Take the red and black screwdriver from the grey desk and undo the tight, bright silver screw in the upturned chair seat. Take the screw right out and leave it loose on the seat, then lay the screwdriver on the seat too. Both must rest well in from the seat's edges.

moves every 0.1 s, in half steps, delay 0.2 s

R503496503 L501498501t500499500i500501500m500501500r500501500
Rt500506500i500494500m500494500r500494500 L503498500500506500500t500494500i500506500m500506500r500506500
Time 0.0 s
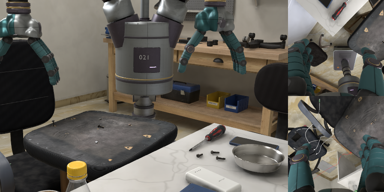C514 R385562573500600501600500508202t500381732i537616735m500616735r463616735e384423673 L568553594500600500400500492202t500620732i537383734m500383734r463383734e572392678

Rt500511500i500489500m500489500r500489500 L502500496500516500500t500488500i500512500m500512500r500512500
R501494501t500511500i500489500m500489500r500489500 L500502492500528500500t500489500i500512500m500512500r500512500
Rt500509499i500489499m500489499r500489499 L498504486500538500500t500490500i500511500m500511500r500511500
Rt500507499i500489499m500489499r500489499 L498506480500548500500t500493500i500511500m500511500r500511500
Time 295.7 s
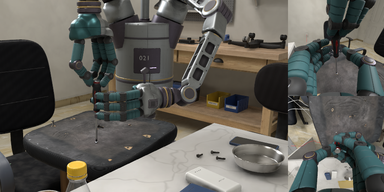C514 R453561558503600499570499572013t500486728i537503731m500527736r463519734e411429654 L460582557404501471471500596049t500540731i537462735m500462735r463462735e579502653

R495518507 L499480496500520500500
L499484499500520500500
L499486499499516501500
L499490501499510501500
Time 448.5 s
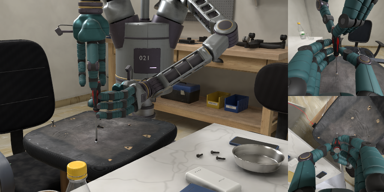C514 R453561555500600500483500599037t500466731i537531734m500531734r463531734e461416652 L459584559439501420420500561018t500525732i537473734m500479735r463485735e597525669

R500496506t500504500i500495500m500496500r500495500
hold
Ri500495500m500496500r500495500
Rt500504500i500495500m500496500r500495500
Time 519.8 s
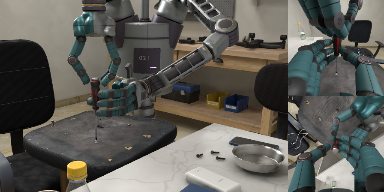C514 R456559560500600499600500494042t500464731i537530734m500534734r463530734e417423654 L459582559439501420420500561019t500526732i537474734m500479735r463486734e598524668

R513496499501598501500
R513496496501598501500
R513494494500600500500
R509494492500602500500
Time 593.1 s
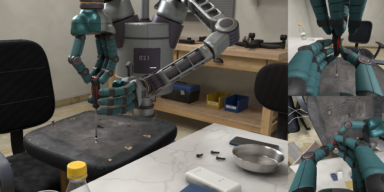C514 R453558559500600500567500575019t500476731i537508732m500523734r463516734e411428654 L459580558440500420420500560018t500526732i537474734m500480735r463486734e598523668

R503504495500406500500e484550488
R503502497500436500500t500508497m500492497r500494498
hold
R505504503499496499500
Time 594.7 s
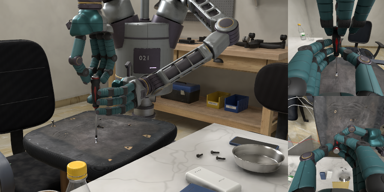C514 R452558559500600499574500567031t500470731i537515732m500529734r463524734e410428655 L459580559439501420420500561018t500526732i537474734m500479735r463485735e598523668

R512496508503594500500i500508501m500499500r500502501e526496493
R514496506503596500500r500499501
R514496504501596501500
R514494501500598500500m500499500r500499500
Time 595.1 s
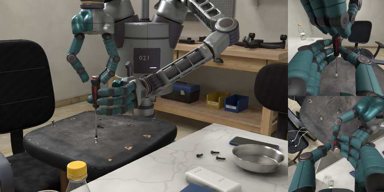C514 R455558560500600500600500491038t500466732i537530734m500532734r463532735e415424655 L459580559440501420420500560018t500526732i537474734m500479735r463485735e598523668

R514494501500598500500
R511494498500598500500
R512494495501600499500
R510496494501602499500e533506489
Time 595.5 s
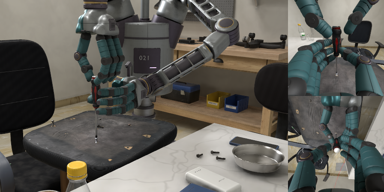C514 R457557560500600500572500431037t500466732i537531734m500531734r463532735e423419655 L459580559440501420420500560018t500526732i537474734m500479735r463485735e598523668

R509496492500602500500e532506490
R505496490500602500500
R502496490500604500500
R501496489500606500500
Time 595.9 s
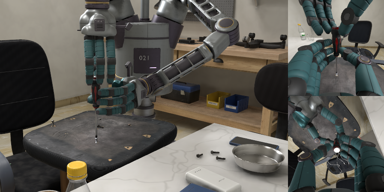C514 R459557557500600500501500400037t500466732i537531734m500531734r463531735e430418653 L459580559440501420420500560018t500526732i537474734m500479735r463485735e598523668

R499496490500606500500
R495496491499606501500
R492496494499606501500
R492496494499606501500
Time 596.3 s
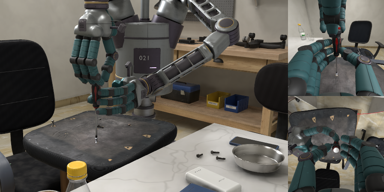C514 R458557554500600501421501439037t500466732i537531734m500531734r463531735e438418652 L459580559440501420420500560018t500526732i537474734m500479735r463485735e598523668

R489494497499606501500e527506494
R489496499499606501500
R489496502499606499500
R487496504500604500500
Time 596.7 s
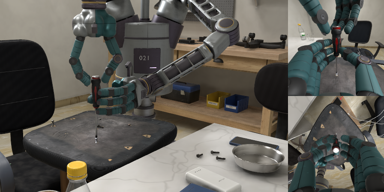C514 R456557553500600501400500507037t500466732i537531734m500531734r463531735e445417652 L459580559440501420420500560018t500526732i537474734m500479735r463485735e598523668

R487496506499604501500
R491498511500606503500
R492496512501606501500
R495496512501600501500
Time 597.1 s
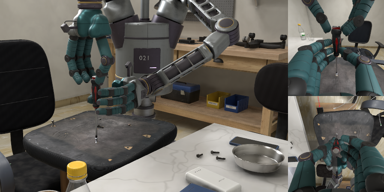C514 R453557554501600500437500578037t500466732i537531734m500531734r463531735e451415653 L459580558440501420420500560018t500526732i537474734m500479735r463486735e598523668

R497496508500564503500
R500496506500522503500
hold
hold
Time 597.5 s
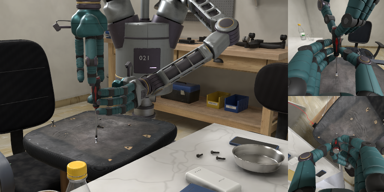C514 R452557556501600500483500599037t500466732i537531734m500531734r463531735e457413653 L459580559440501420420500560018t500526732i537474734m500479735r463485735e598523668

Rt500502500i500499500m500498500r500497500
Rt500505500i500496500m500496500r500495500
Rm500496500r500495500
Rt500505500i500496500m500496500r500495500
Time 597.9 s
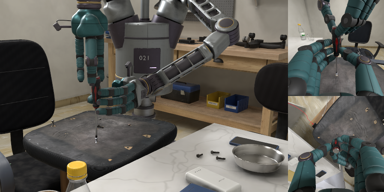C514 R452557556500600500482500598034t500468732i537530734m500530734r463529735e457414653 L459580559440501420420500560018t500526732i537474734m500479735r463485735e598523668

Rt500505500i500496500m500496500r500495500
Rt500505500i500496500m500496500r500495500
Rt500505500i500496500m500496500r500495500
Rt500505500i500496500m500495500r500495500
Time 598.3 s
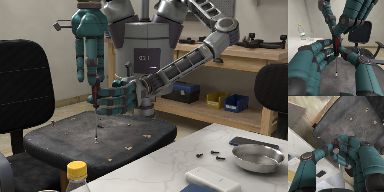C514 R452557556500600500481500598023t500474732i537524734m500525734r463523735e457414653 L459580559440501420420500560018t500526732i537474734m500479735r463485735e598523668

Rt500499500i500496500m500501500r500494500
Rt500499500i500496501m500501500r500500499
Ri500496500r500500499
Ri500495500
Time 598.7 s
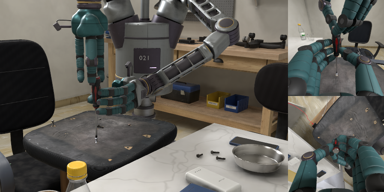C514 R452557556500600500481500598022t500474732i537520734m500524735r463520735e457414653 L459580558440501420420500560018t500526732i537474734m500479735r463486735e598523668

Ri500494500
hold
Ri500495500
Rt500501500i500499500m500499500
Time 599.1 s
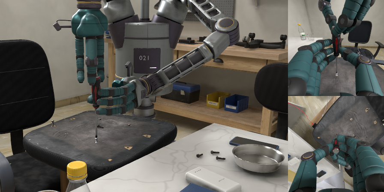C514 R452557556500600500481500598022t500474732i537514735m500525735r463521735e457414653 L459580558440501420420500560018t500526732i537474734m500479735r463486735e598523668

Rt500505498i500498499m500497499r500497499
Rt500510496i500497498m500495498r500495498
Rt500512496i500495498m500493498r500493498
R501500501t500511496i500496498
R501502501500498500500r500493498
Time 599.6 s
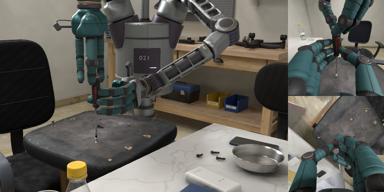C514 R452557556500600500481500598018t500478731i537510733m500524734r463521734e457414653 L459580559439501420420500561018t500526732i537474734m500479735r463485735e598523668

R501502499499470501500m500493498r500492498e505518490
R503502495499438501500i500499500
R507502493500418500500
R510502494500404500500
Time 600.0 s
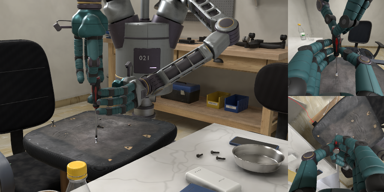C514 R452558555500600500460500591016t500479731i537507732m500523734r463519734e456415653 L459580559440501420420500560019t500526732i537474734m500479735r463486735e598523668

R513502494499394499500
R514502498497390500500
R516502499497390500500
R518502502499390499500
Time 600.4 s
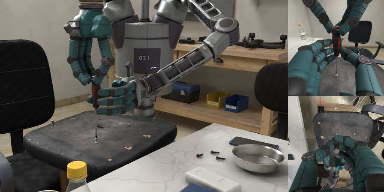C514 R454558553500600500407500538016t500479731i537507732m500523734r463519734e450417652 L459580559440501420420500560019t500527732i537475734m500480735r463486734e598523668

R518502505499390499500
R515502508499390499500
R515502514499390499500
R515502516499390499500
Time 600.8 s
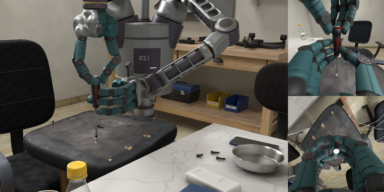C514 R458558553499600500410499457016t500479731i537507732m500523734r463519734e444417652 L459580559440501420420500560018t500527732i537475734m500480735r463486734e598523668

R512502516500390500500
R508502517501390499500e458520495
R506502519501390499500
R500502518500392497500 L499494501
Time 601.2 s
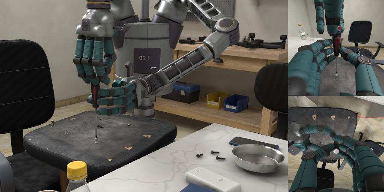C514 R460557556499600500471499404016t500479731i537507732m500523734r463519734e437417653 L459580559440501420420500560018t500526732i537475734m500480735r463486734e598523668

R502502520501394499500
R498502518501396499500 L499494501
R495502515501396499500
R492502515501396499500
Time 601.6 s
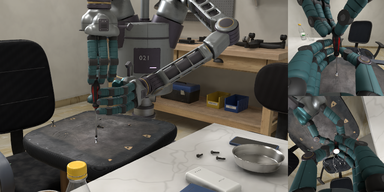C514 R459557559499600499549500413016t500479730i537507732m500523734r463519734e429417654 L459580558440501420420500560018t500527732i537475734m500480735r463486734e598523668

R492502512501396499500
R490502509501398499500e461534495
R490502506501400499500e462538494
R491502505501400499500e469536493
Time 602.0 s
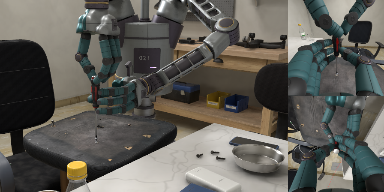C514 R456557560500600499596500473016t500479731i537507732m500523734r463519734e420420655 L459580559440501420420500560018t500526732i537475734m500480735r463486734e599523668

R491502502500400500500e474536491
R490502498500402500500e476538492
R493502498500402500500e479540489
R496502496500404500500
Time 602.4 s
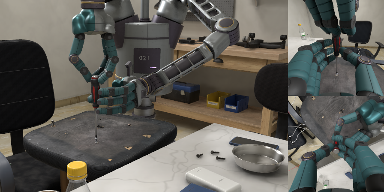C514 R454557560500600500589500545016t500478731i537507732m500522734r463519734e413425655 L459580559440501420420500560018t500526732i537474734m500480735r463487734e599523668

R495502494500404500500
R499502493500404500500
R500502492499404501500
R503502492499418501500e491546487
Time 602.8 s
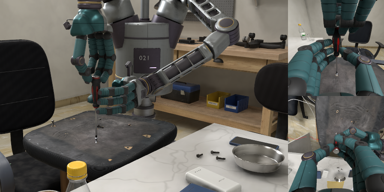C514 R452557558501600500536500593016t500479731i537507732m500522734r463519735e409431654 L459580558440501420420500560018t500526732i537474734m500480735r463486734e598523668

R503502497500456500500e492540488
R503502503500488500500t500508498r500493497
hold
R504502504499500501500
